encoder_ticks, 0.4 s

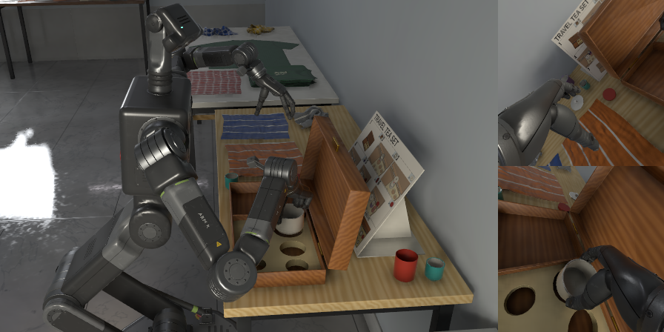R joints 37 40 -40 131 57 -80 18, 360 -83 81, -10 9 -99, 67 74 0, 76, tips 16 1 124, 24 91 125, 6 93 125, -10 43 56, -22 42 51. L joints 86 95 -66 132 89 -66 20, 360 331 222, 0 0 -100, -94 35 0, 96, tips 15 12 123, 21 -106 124, 4 -106 125, -13 -107 122, -28 -104 102. Torso joints 250. Base. Camera 169 -1334 870, 6 89 -45, 100 -7 -1
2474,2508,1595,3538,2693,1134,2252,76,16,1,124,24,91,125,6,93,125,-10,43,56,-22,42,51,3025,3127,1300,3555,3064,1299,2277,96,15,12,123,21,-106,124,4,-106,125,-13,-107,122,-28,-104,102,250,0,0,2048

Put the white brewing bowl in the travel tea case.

2462,2511,1591,3531,2685,1148,2243,61,17,33,122,23,75,125,6,77,123,-10,43,56,-21,41,51,3025,3127,1300,3555,3064,1299,2277,96,15,12,123,21,-106,124,4,-106,125,-13,-107,122,-28,-104,102,250,0,0,2048
